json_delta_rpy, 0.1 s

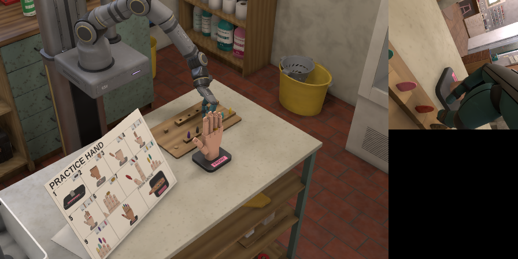R 533 173 75, 10 -38 -92, 99 -7 14, 5, tips 13 27 104, 13 52 105, 5 37 61. Base. Camera 1618 -879 1251, -57 52 -63, 67 74 0

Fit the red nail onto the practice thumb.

{"arm": {"grip": 0.07, "thumb": {"thumb_x": 0.1, "thumb_y": -1.0, "thumb_z": -0.2}, "index": {"index_x": 0.0, "index_y": 1.7, "index_z": -0.2}}}
